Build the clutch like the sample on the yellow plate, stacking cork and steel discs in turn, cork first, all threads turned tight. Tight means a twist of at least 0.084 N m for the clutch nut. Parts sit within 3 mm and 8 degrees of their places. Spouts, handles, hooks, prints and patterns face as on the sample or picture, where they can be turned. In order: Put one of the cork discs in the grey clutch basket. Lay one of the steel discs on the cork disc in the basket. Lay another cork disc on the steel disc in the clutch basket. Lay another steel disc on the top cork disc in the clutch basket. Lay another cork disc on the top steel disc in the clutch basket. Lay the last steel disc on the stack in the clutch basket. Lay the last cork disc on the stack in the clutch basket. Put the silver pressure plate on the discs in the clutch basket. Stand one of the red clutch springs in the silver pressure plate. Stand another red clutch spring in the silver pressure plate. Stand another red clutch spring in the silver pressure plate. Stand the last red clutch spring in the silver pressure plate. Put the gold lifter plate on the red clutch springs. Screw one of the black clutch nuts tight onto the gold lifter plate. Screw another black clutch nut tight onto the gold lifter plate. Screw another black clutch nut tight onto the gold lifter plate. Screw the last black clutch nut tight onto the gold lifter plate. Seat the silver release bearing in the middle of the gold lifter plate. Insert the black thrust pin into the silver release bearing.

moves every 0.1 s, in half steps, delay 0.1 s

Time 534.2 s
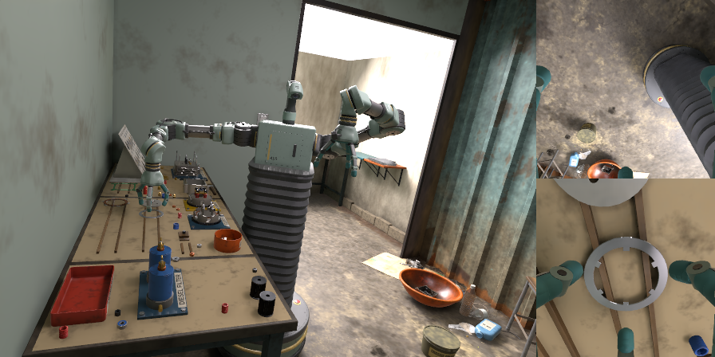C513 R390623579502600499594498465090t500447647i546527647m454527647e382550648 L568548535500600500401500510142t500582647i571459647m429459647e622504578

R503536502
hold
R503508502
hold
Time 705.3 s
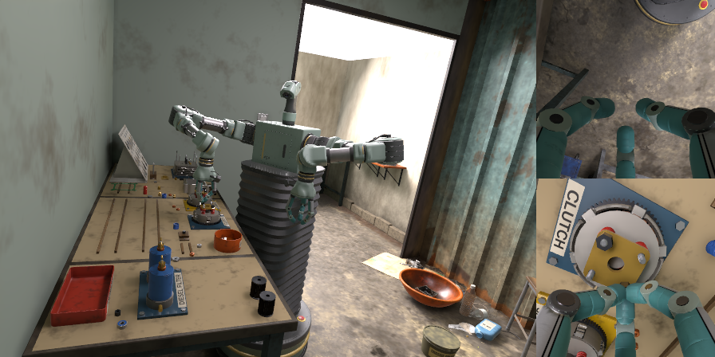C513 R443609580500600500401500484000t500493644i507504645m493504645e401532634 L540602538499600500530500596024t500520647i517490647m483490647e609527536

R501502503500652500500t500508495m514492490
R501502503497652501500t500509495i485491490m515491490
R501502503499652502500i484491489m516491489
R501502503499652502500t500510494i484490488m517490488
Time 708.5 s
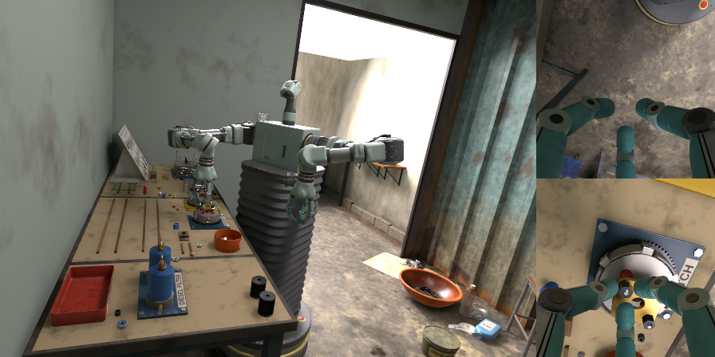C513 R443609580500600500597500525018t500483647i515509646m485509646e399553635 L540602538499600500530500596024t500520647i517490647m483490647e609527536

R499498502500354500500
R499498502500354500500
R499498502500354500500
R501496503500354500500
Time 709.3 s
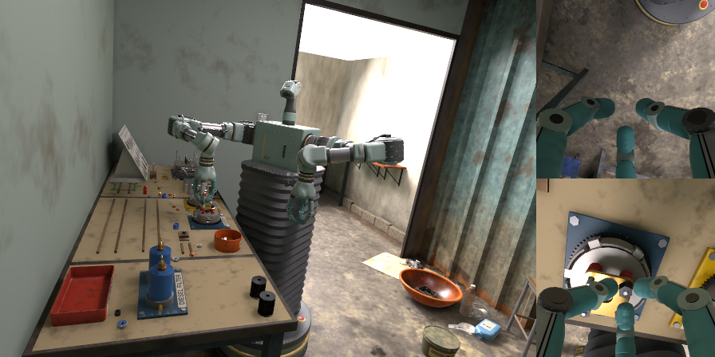C513 R443609580500600500475500597018t500483647i515509646m485509646e400540635 L540602538499600500530500596024t500520647i517490647m483490647e609527536

R499498502500354500500
R501496503500354500500
R501498503500354500500
R501498503501354498500
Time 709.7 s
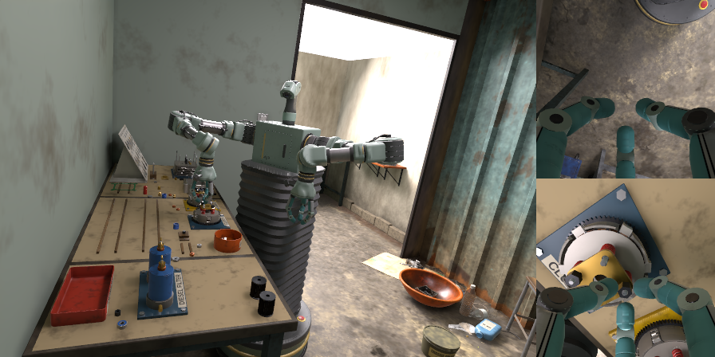C513 R443609580499600500420499559018t500483647i515509646m485509646e400536634 L540602538499600500530500596024t500520647i517490647m483490647e609527536

R500498504501354498500
R498498503500354500500
R498496503500354500500
R501498503500354500500
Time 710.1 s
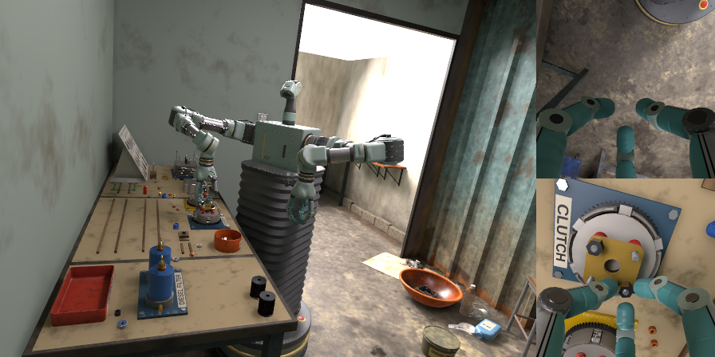C513 R443609580500600500403500476018t500483647i515509646m485509646e401530634 L540602538499600500530500596024t500520647i517490647m483490647e609527536

R501498503500362500500
R501500503500386500500
R499502502500416500500
R498502503500448500500
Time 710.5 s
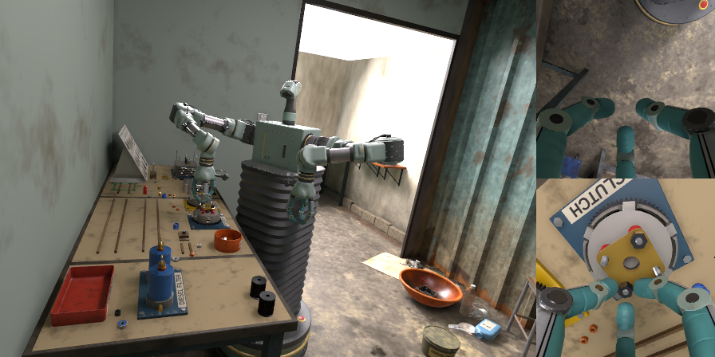C513 R443609580499600500442500419018t500483647i515509646m485509646e402527633 L540602538499600500530500596024t500520647i517490647m483490647e609527536

R501502503501470498500t500505500i496497500m504498500
R500502504
Rt500506500m504498500
Ri496498500m504497500
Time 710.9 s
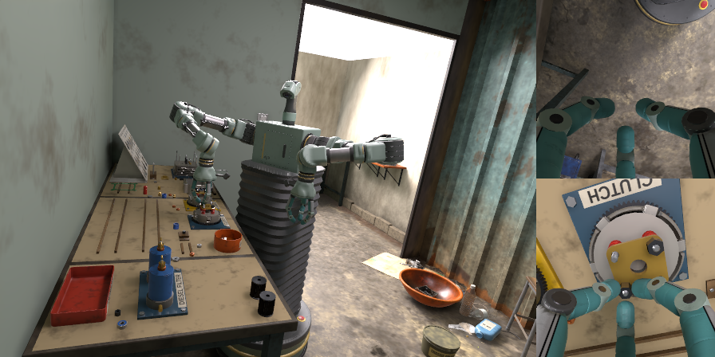C513 R443610580500600500457500410011t500487647i512507647m488507647e403527633 L540602538499600500530500596024t500520647i517490647m483490647e609527536

Rt500500499i499500500m504497500
Rt500506497i494496497m506496497
Rt500514492i484490489m516491489
Rt500519490i478487485m521488484
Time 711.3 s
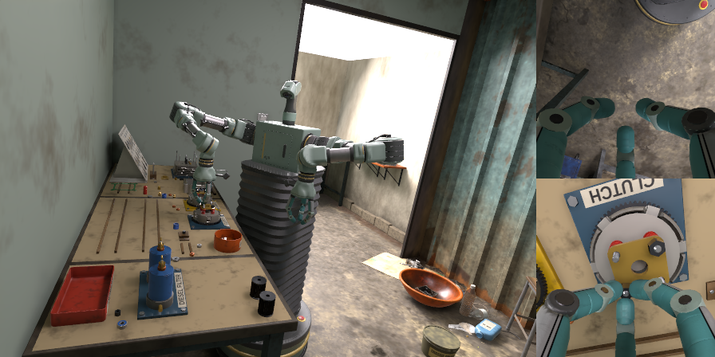C513 R443610580500600501457501410006t500489646i510505646m491505646e403527633 L540602538499600500530500596024t500520647i517490647m483490647e609527536

Rt500513494i486492491m514492491
R501502503500504500500t500508496
R501502503500514500500t500509495i487493491m512493491
R501502503500534500500i486492491m513492491
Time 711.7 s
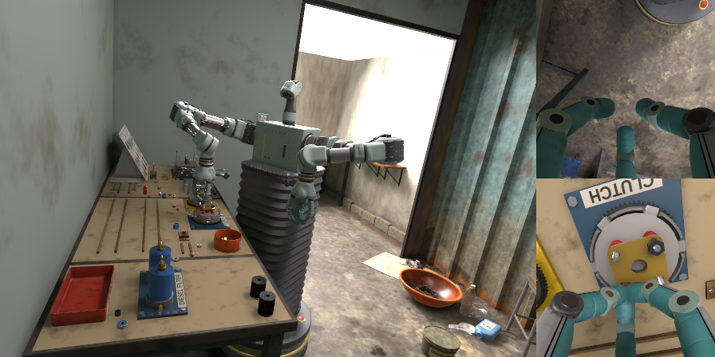C513 R443610580500600500456500410000t500494644i508504645m493504645e403527633 L540602538499600500530500596024t500520647i517490647m483490647e609527536

R501502503499574502500t500510494i485492490m514492490
R501502503499610502500t500511493i484491489m515491489e492530502
R501502503499638502500t500512493i483490488m516490488
R499502502498650499500i482490487m517490487
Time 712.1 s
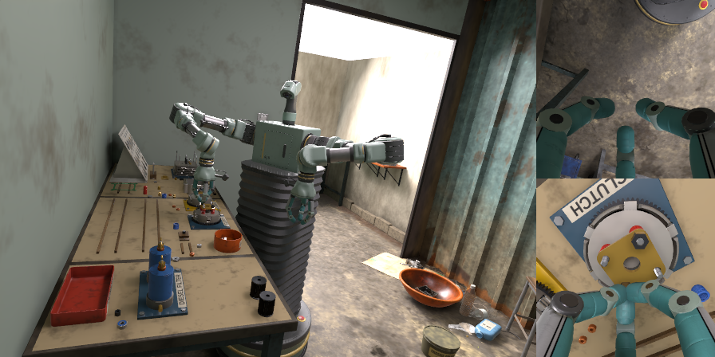C513 R443610580499600500426500433000t500494644i508504645m493504645e402528633 L540602538499600500530500596024t500520647i517490647m483490647e609527536

R499502502498654499500t500513492i481489486m518489486
R499502502498656499500t500514491m519489485
R499502502500656500500t500515491i479488485m520488485
R499502502500656500500t500516490i479488484m521488484
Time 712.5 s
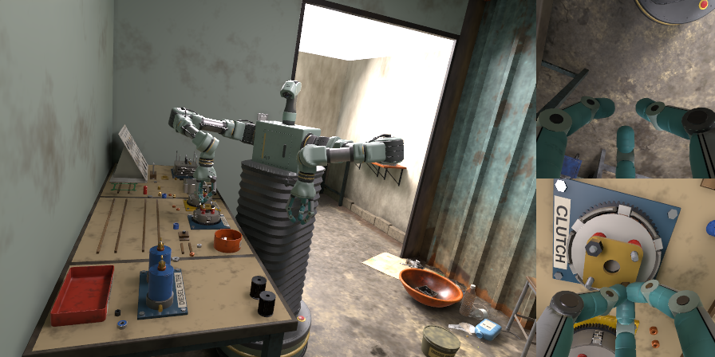C513 R443610580500600500402500517000t500494644i508504645m493504645e400535634 L541602538499600500530500596024t500520647i517490647m483490647e609527536

R499502502499656502500i478488483m522488483
R499502502499656502500
R499502502499656502500
R499502502500656500500
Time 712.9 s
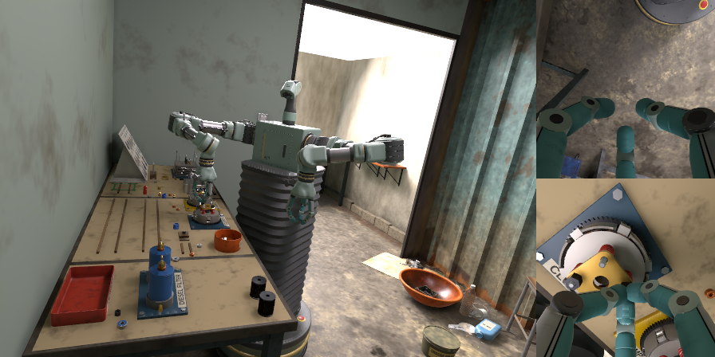C513 R443610580500600500446499584000t500494644i508504645m493504645e400540634 L541602538499600500529500596024t500520647i517490647m483490647e609527536

R498502503500656500500
R498502503500656500500
R498502503499656502500
R498502503499656502500
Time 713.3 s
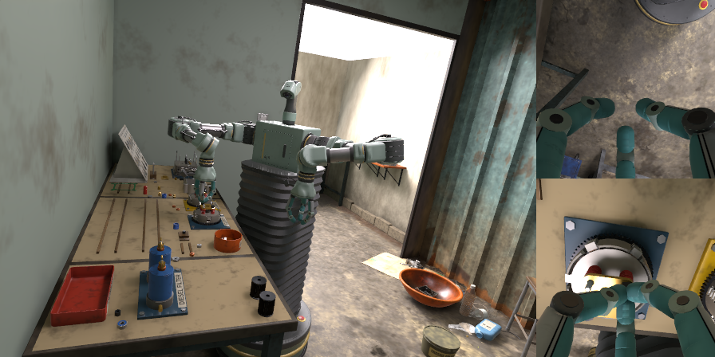C513 R443610580500600501525499597000t500494644i508504645m493504645e399545635 L541602538499600500530500596024t500520647i517490647m483490647e609527536

R498502503499656502500
R498502503500656500500
R498502503500656500500
R498502503500656500500
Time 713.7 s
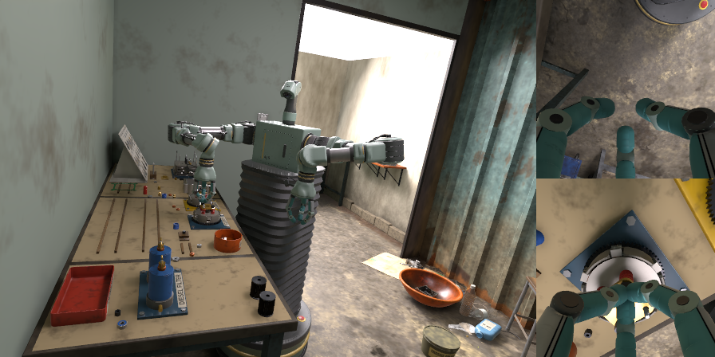C513 R443610580500600500588500548000t500494644i508504645m493504645e399552635 L541602538499600500530500596024t500520647i517490647m483490647e609527536

R498502503500656500500e507556500
R500502504499656502500
R500502504499656502500
R500502504500648500500
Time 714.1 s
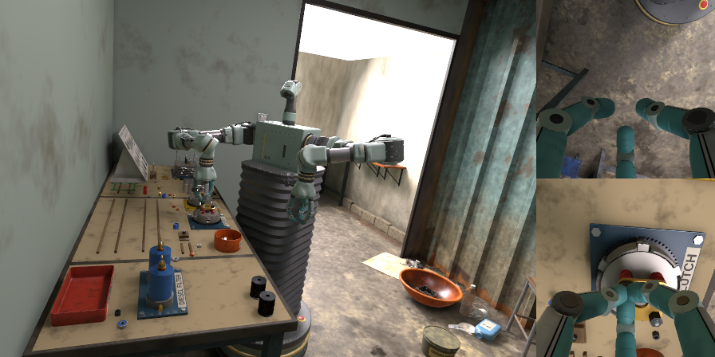C513 R443610580500600500598500478000t500494644i508504645m493504645e400557635 L540602538499600500530500596024t500520647i517490647m483490647e609527536

R500502504500628500500
R500502504500598500500t500515490i479488484m521488484
R500500504500560500500t500508495i487492491m513492491
Rt500496500i499500498m500500498
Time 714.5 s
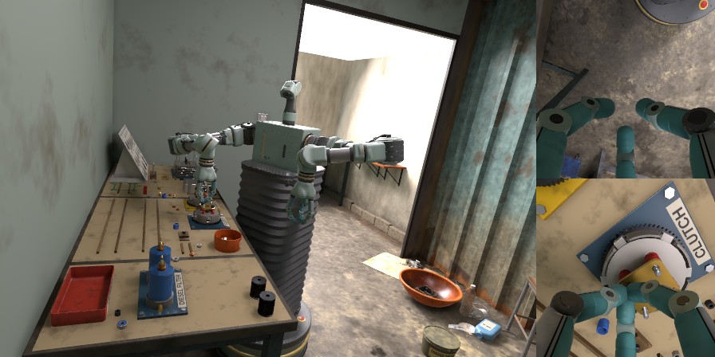C513 R443610580500600500562500421000t500494644i508504645m493504645e401564635 L540602538499600500530500596024t500520647i517490647m483490647e609527536

R500496504500504500500t500489502i506504502m493504502
R500494504500482500500t500488503i508505502m492505502
R499494502500450500500t500488504m492505503
R499494502500418500500t500496501i503502501m497502501
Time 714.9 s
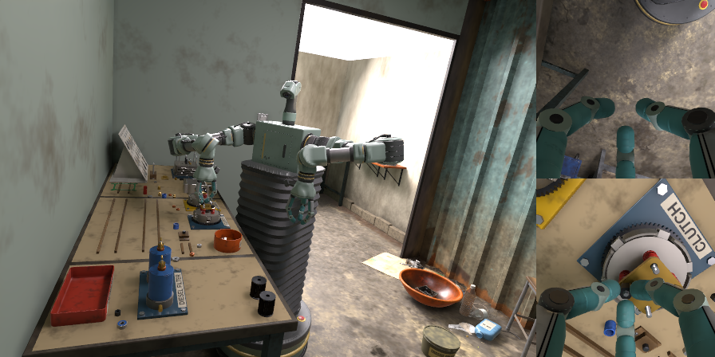C513 R443610580500600500565500424017t500482647i514508646m486508646e401564635 L540602538499600500530500596024t500520647i517490647m483490647e609527536

R499496502500390500500t500501500
R501496503500370500500
R501498503500360500500
R501498503500356500500
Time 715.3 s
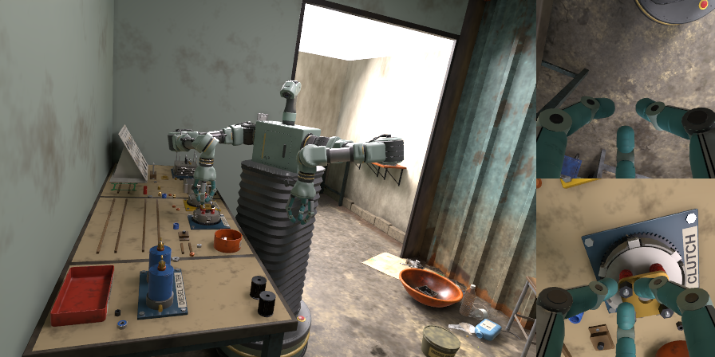C513 R443609580499600500595501468018t500483647i515509647m485509647e400559635 L540602538499600500530500596024t500520647i517490647m483490647e609527536

R498498503500356500500
R498498503501354498500
R498496503501354498500
R499496502501354498500
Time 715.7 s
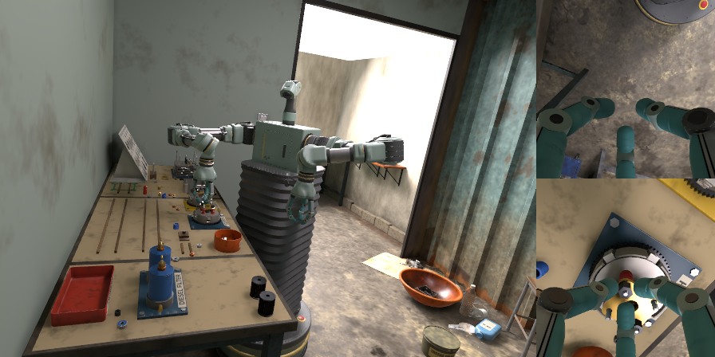C513 R443610580500600501585500552018t500483647i515509647m485509647e399551635 L540602538499600500530500596024t500520647i517490647m483490647e609527536

R501496503500354500500
R501498503500354500500
R501498503500354500500
R501498503500354500500e501472498
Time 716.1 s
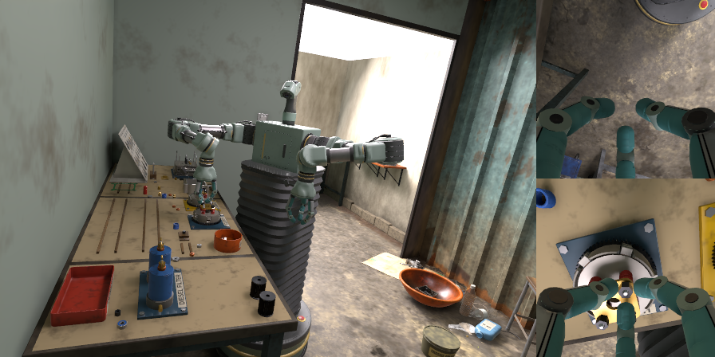C513 R443609580499600500524500597018t500483647i515509647m485509647e399544635 L540602538499600500530500596024t500520647i517490647m483490647e609527536

R500498504501354498500
R500498504501354498500
R498496503501354498500
R499496502500354500500
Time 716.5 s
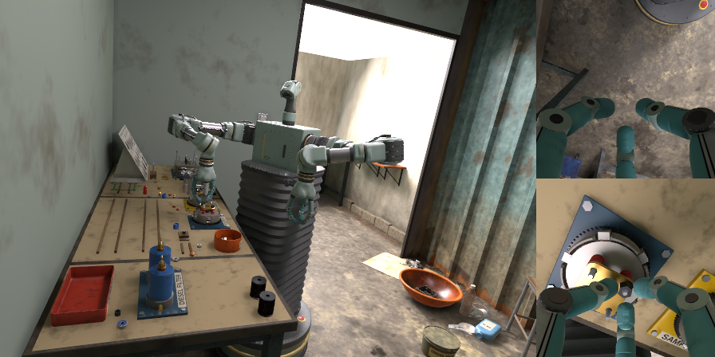C513 R443609580500600501448499586018t500483647i515509647m485509647e400540634 L540602538499600500530500596024t500520647i517490647m483490647e609527536

R499498502500354500500
R501498503500354500500
R501498503501354498500
R501498503501354498500
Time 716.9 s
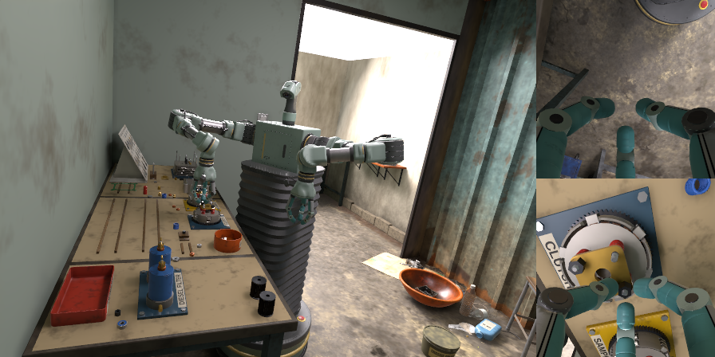C513 R443609580499600500406499534018t500483647i515509647m485509647e400536634 L540602538499600500530500596024t500520647i517490647m483490647e609527536

R500498504501354498500
R500498504500354500500
R498496503498354499500
R501498503500362500500
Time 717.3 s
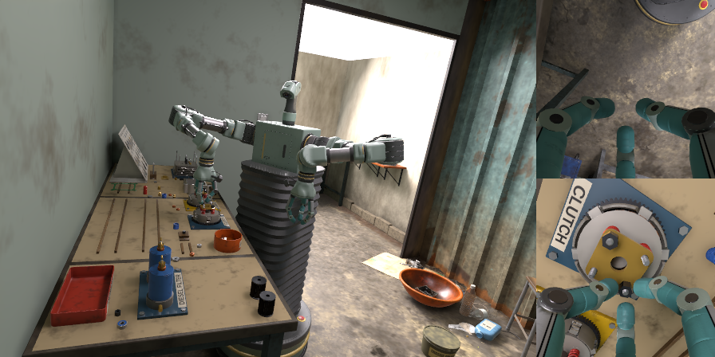C513 R443609580499600500414500449018t500483647i515509647m485509647e402530633 L540602538499600500530500596024t500520647i517490647m483490647e609527536

R499500502500386500500
R501502503500416500500
R499504502500448500500
R499502502500470500500t500506500i496497500m504497500
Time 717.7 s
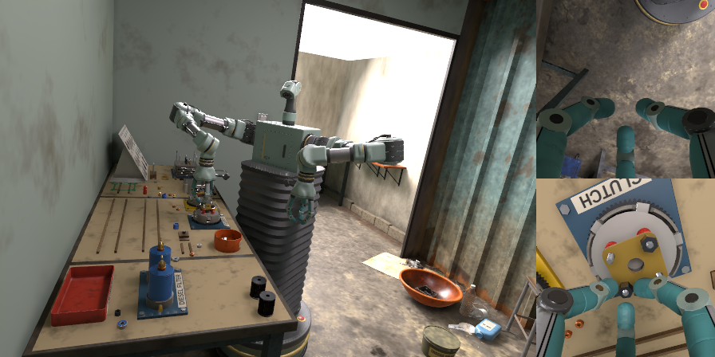C513 R443610580499600500449500414018t500483647i515509647m485509647e402528633 L540602538499600500530500596024t500520647i517490647m483490647e609527536

hold
R500500504t500506500i496497500m505497500
Rt500500499i495497500m505497500
Ri499500500m505497500
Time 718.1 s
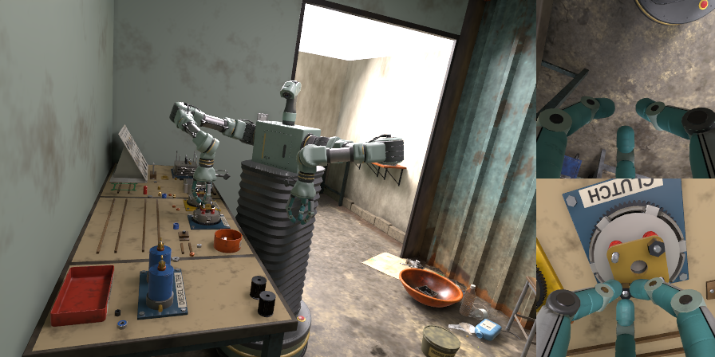C513 R443610580499600500457500410009t500487648i511506647m489506647e403527633 L541602538499600500530500596024t500520647i517490647m483490647e609527536

Rt500508496i492495495m508496495
Rt500517492i483490488m517490488
Rt500523487i474486480m525486479
Rt500516492i482490488m518490487
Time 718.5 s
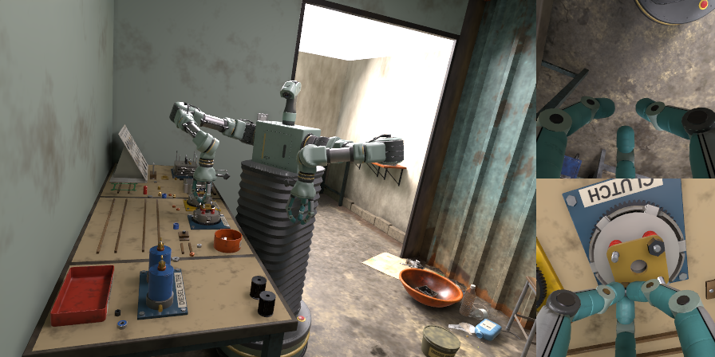C513 R443610580499600500457500410000t500493644i508504645m493504645e403527633 L540602538499600500530500596024t500520647i517490647m483490647e609527536

R500502504501504498500t500513492i482490487m518490487
R500502504501514498500t500514492i481489486m519489486
R501502503501534498500t500515491i480489485m520489485
R501502503500570500500i479488484m521488484
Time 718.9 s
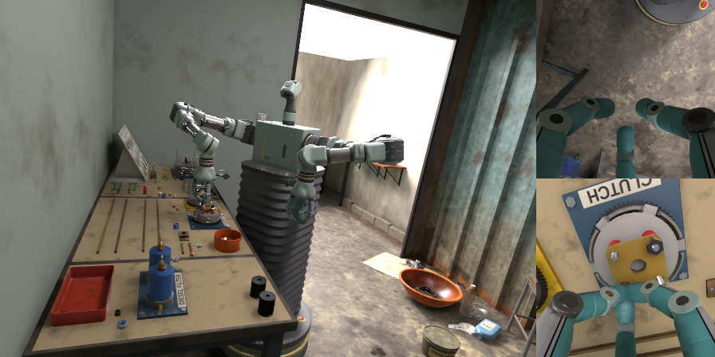C513 R443610580500600500452500412000t500494645i508504645m493504645e402527633 L540602538499600500530500596024t500520647i517490647m483490647e609527536

R501502503500602500500t500516490i478488483m521488483
R501502503500626500500t500517489i477487482m522487482
R501502503500638500500m523487481
R501502503500642500500
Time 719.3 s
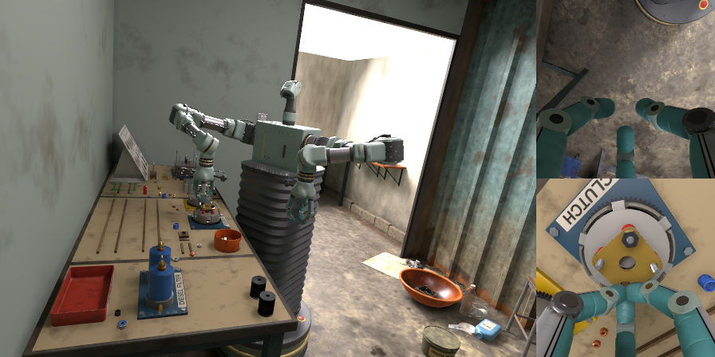C513 R443610580500600501412500453000t500494645i508504645m493504645e402530633 L540602538499600500530500596024t500520647i517490647m483490647e609527536

R501502503497644501500
R501502503497644501500
R501502503497644501500
R499502502500644500500
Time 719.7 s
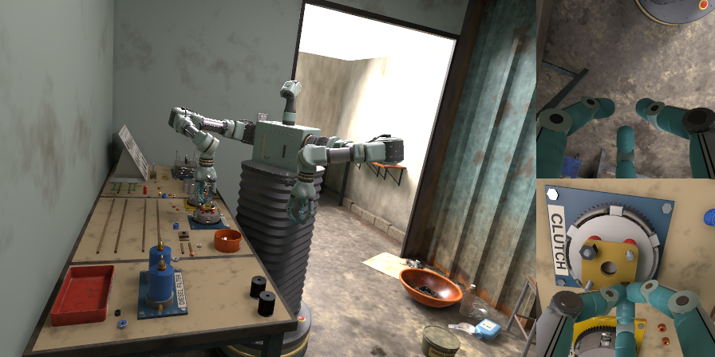C513 R443610580500600500404500527000t500494645i508504645m493504645e400534634 L540602538499600500530500596024t500520647i517490647m483490647e609527536

R499502502500644500500
R499502502500644500500
R499502502500644500500e497542501
R499502502499644502500
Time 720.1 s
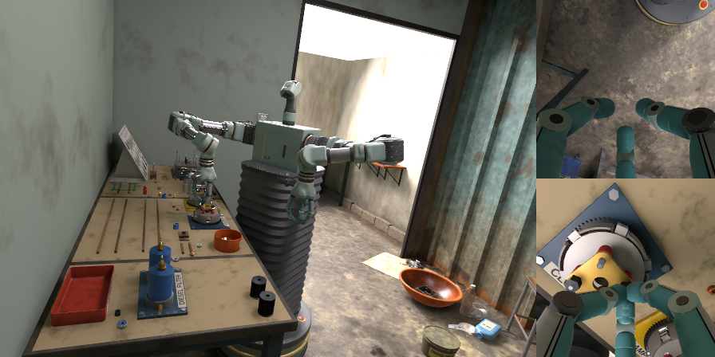C513 R443610580500600501448499586000t500494645i508504645m493504645e400539634 L541602538499600500529500596024t500520647i517490647m483490647e609527536

R499502502499644502500
R499502502499644502500
R499502502498644499500
R499502502498644499500
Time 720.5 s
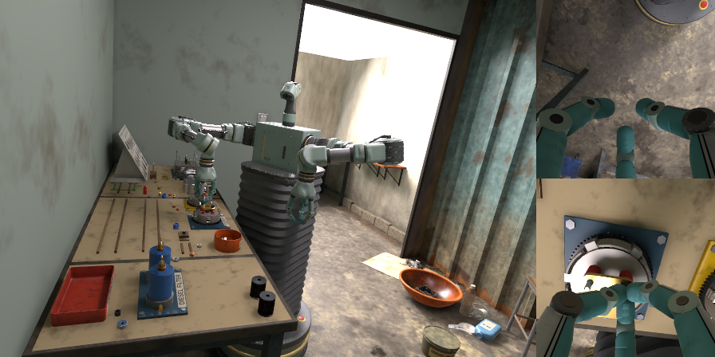C513 R443610580500600500521500598000t500494645i508504645m493504645e399545635 L540602538499600500529500596024t500520647i517490647m483490647e609528536

R498502503500644500500
R498502503500642500500e502546501
R498502503500634500500
R498502503499608502500
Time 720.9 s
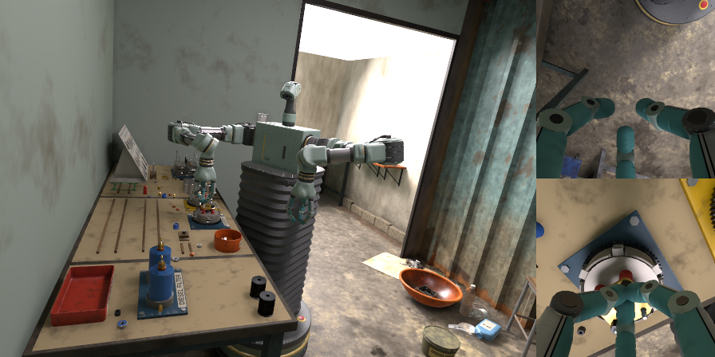C513 R443610580500600500577500564000t500494645i508504645m493504645e399549635 L541602538499600500529500596024t500520647i517490647m483490647e609528536

R498502503499580502500
R498502503500558500500
R498502503500548500500
R498502503500544500500
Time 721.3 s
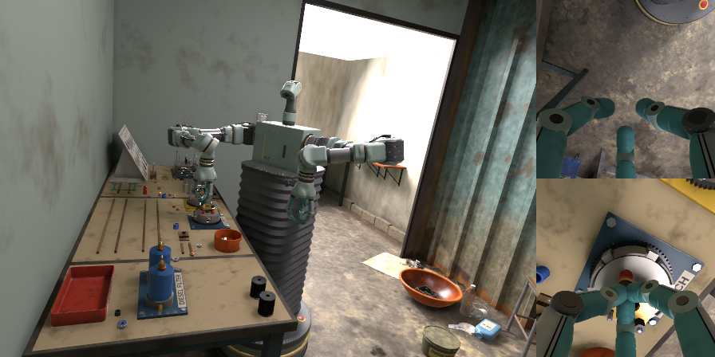C513 R443610580500600500598500522000t500494645i508504645m493504645e399554635 L541602538499600500530500596024t500520647i517490647m483490647e609528536

R498502503500544500500
R498502503500542500500
R498502503500542500500
R498502503500542500500
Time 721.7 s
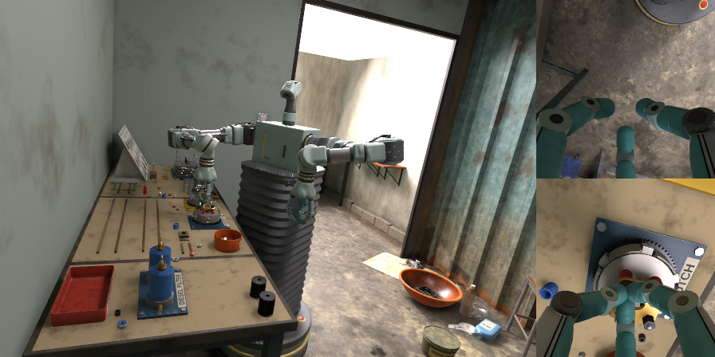C513 R443610580500600500600500500000t500494645i508504645m493504645e400556635 L541602538499600500530500596024t500520647i517490647m483490647e609527536

R498502503500544500500
R498502503500544500500
R498502503500540500500
R498502503502532501500
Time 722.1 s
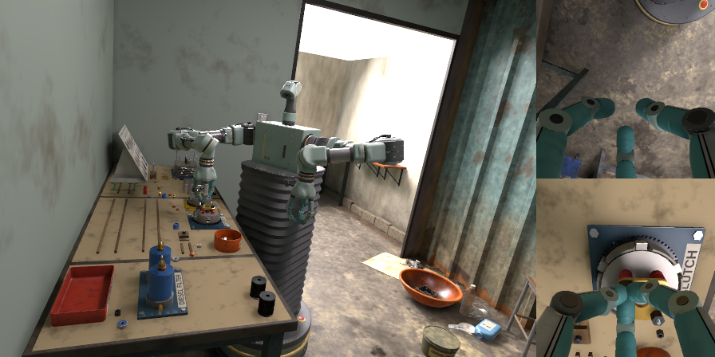C513 R443610580500600500598500480000t500494645i508504645m493504645e400558635 L540602538499600500530500596024t500520647i517490647m483490647e609527536

R498502503502524501500
R498502503500520500500
R498502503500518500500
R498502503500516500500
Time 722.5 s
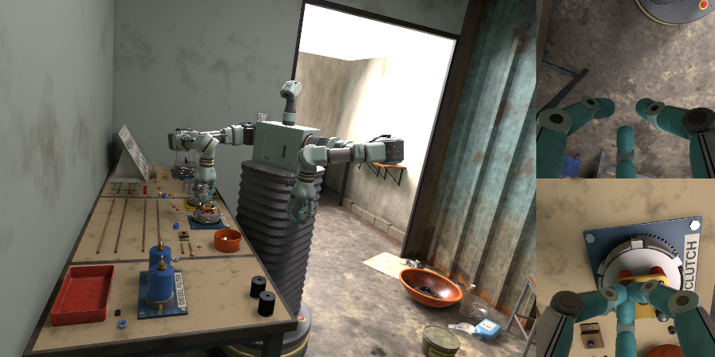C513 R443610580500600500594500467000t500494645i508504645m493504645e400559635 L540602538499600500530500596024t500520647i517490647m483490647e609527536

R500502504500516500500
R500502504500516500500
R500502504500516500500
R499498502500498500500
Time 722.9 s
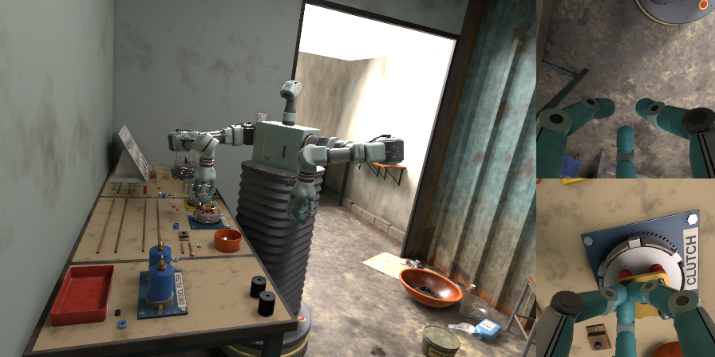C513 R443610580500600500592500461000t500494645i508504645m493504645e400559635 L540602538499600500530500596024t500520647i517490647m483490647e609527536

hold
hold
hold
hold
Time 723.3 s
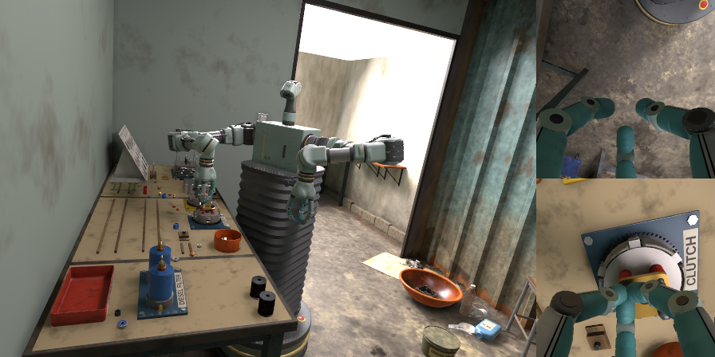C513 R443610580500600500593500462000t500494645i508504645m493504645e400559635 L540602538499600500530500596024t500520647i517490647m483490647e609528536

Rm522487482
Rt500510494i485491489m515492489
Rt500496500i499500498m500500498
Rt500488502i508505501m491505501
Rt500486502i510506502m489506502
R500498504t500487503m490506503
Rt500496501i504503501m495503501
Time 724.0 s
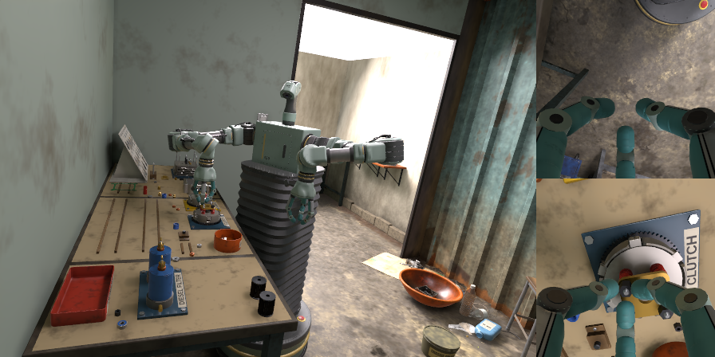C513 R443610580500600500593500462018t500482646i515508646m486508646e400559635 L540602538499600500529500596024t500520647i517490647m483490647e609528536

Rm499501500
R500496504t500502500
R501488503
R501476503
R500452504
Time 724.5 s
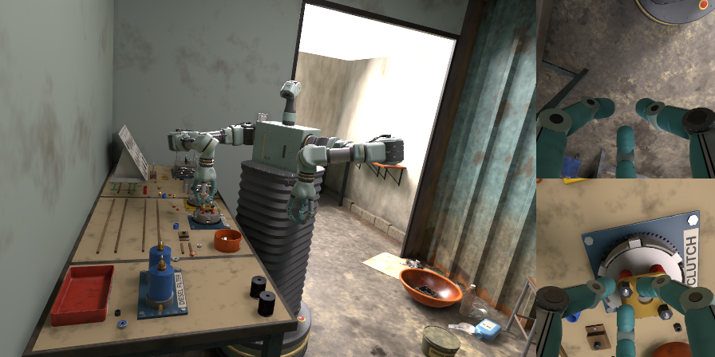C513 R443609580500600500593500462023t500481647i517510646m483510646e400559635 L540602538499600500530500596024t500520647i517490647m483490647e609528536

R496434511t500495499i504502500m496502500
R486420529500504500500t500486499i511506500m488506500
R474422550500508500500t500487500i511506500m489506500
R458436577500514500500
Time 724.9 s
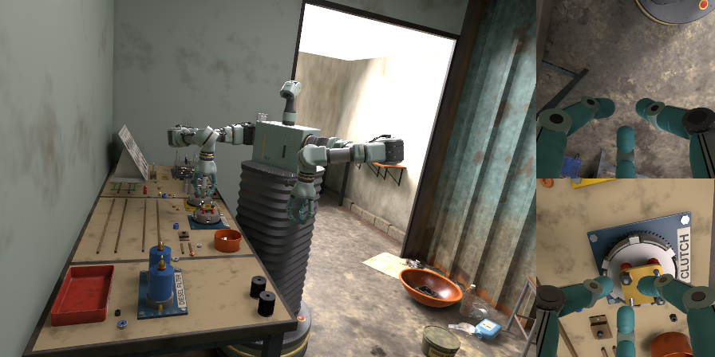C513 R442600582500600500592500462038t500472646i523513646m477513646e398552637 L540602538499600500530500596024t500520647i517490647m483490647e609528536

R445456600500516500500
R436478616500520500500
R432494623500520500500
R433508625500520500500
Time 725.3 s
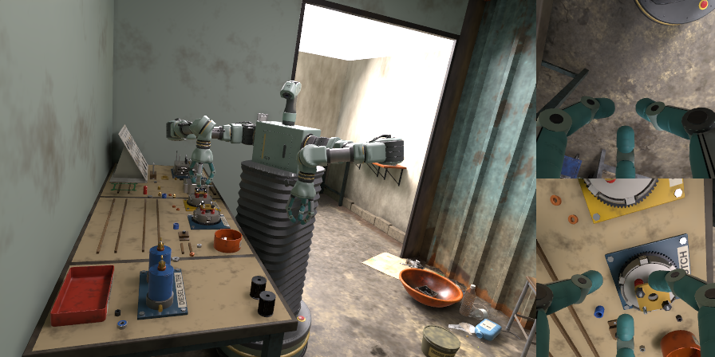C513 R435593594500600500589500455049t500467647i528516646m472516646e393549649 L540602538499600500530500596024t500520647i517490647m483490647e609528536

R434516623500520500500
R435524622500520500500
R438528617501520498500
R445528604500518500500
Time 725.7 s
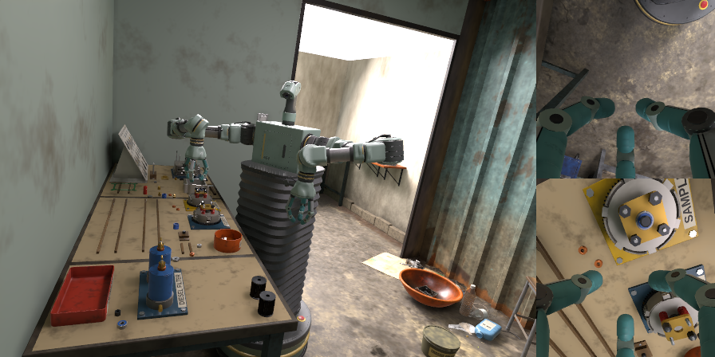C513 R423596615500600499583500444050t500467647i528517646m472516646e388551678 L540602538499600500530500596024t500520647i517490647m483490647e609528536

R455524587500514500500
R468518564500510500500
R478512543502508501500
R489506524
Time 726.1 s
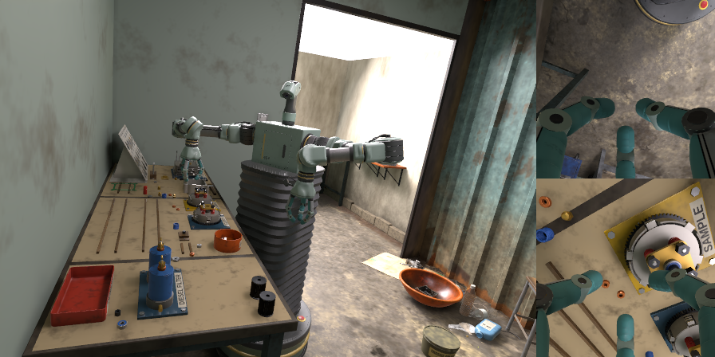C513 R416600628500600499578499438050t500467647i528517646m472516646e389552694 L540602538499600500530500596024t500520647i517490647m483490647e609528536

hold
R500500504500500500500
hold
hold
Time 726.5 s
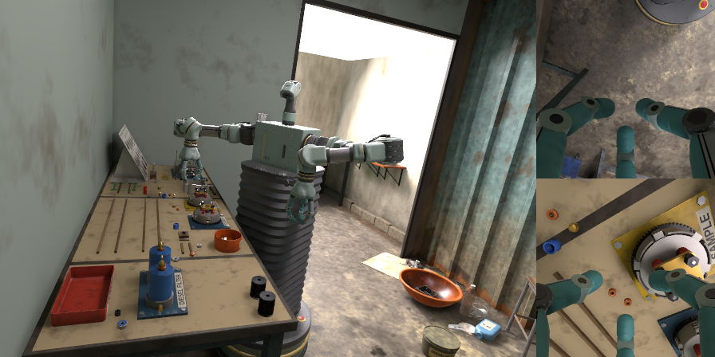C513 R415601630500600500578500437050t500467647i528517646m472516646e390552695 L540602538500600500530500596024t500520647i517490647m483490647e609528536

hold
hold
hold
R503498499
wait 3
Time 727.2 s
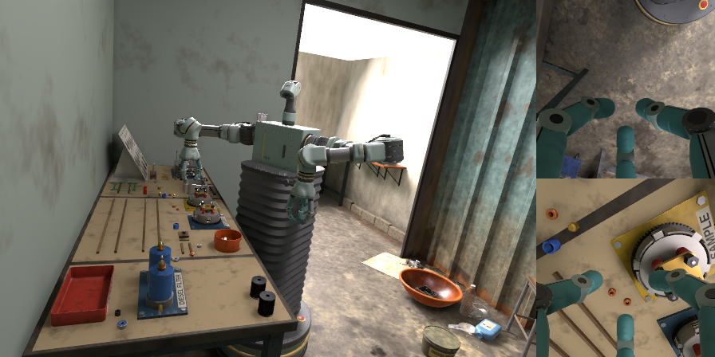C513 R415601630500600500578500437050t500467647i528517646m472516646e390552695 L540602538500600500530500596024t500520647i517490647m483490647e609528536

hold
B500502498
B500507492
B500513483
B501521474
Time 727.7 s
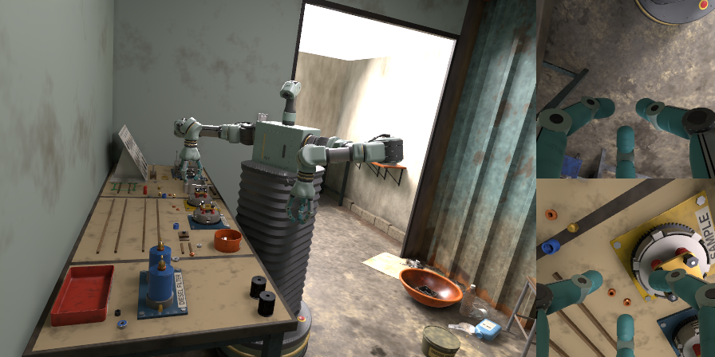C513 R415601631500600499577499436050t500467647i528517646m472516646e393552697 L539602537500600499531501595024t500520647i517490647m483490647e609528533

B501528465
B501535457
B501540449
B502546442
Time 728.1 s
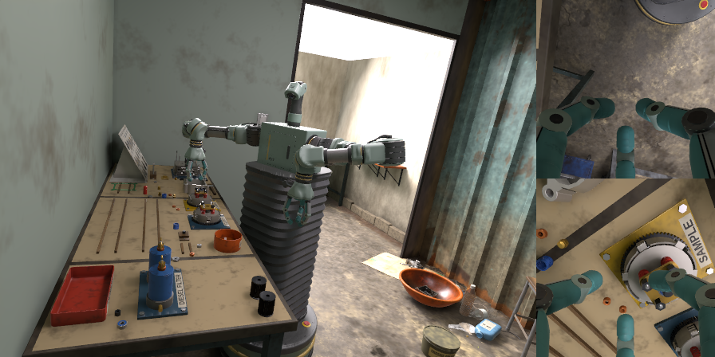C513 R423601635500600500570500428050t500467647i528517646m472516646e409552703 L537602529500600500541500591024t500520647i517490647m483490647e604528516

B503551436
B504556430
B504559425
B505563420
